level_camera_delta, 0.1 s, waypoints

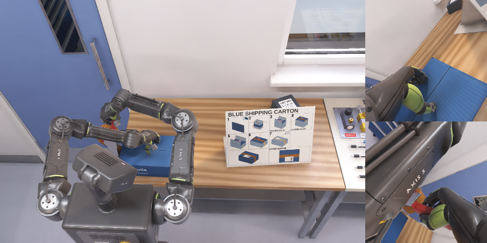R -401 1215 967, 10 97 23, -99 8 9, 18, tips 18 33 123, 22 67 126, 4 64 125, -13 59 122, -28 60 109. L -244 1393 938, 1 100 0, -47 1 -88, 60, tips 15 -8 124, 21 -84 125, 5 -82 125, -13 -85 122, -28 -87 109. Base. Camera 2331, -5 79 62, 100 7 0

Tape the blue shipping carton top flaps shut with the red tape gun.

R509491499499500496485t499525490i498478492m501488495r500502500l500501500 L499508499501501501499t500497501i500500500m500499500r500500500l500501500 B500500500
